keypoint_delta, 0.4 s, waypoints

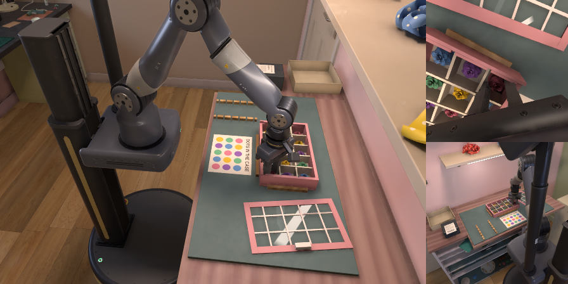R 182 690 649, 0 100 0, -78 0 -62, 28. Base. Camera 734, 0 66 75, 100 0 0

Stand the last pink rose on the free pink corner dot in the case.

R500501500503499503496499497 B500500500
